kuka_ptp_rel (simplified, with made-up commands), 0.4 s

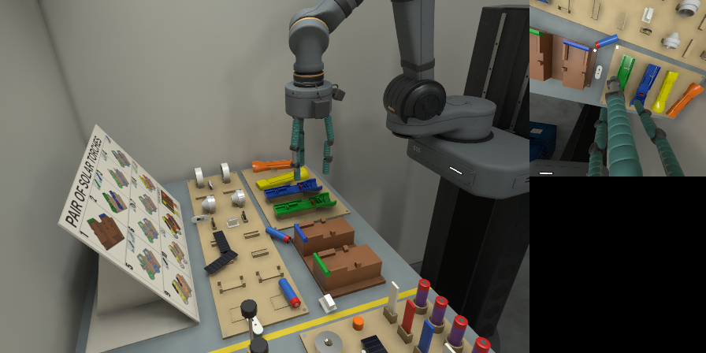R joints -1 10 3 129 -15 57 -83, 462 -33 943, 0 0 -100, 86 -51 0, 68. Torso joints 704. Base. Camera 768 640 1324, -25 -84 -48, -95 31 -6

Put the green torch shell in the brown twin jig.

PTP_REL {A1 -0.03, A2 1.19, A3 8.37, A4 5.50, A5 4.80, A6 -16.40, A7 3.40}
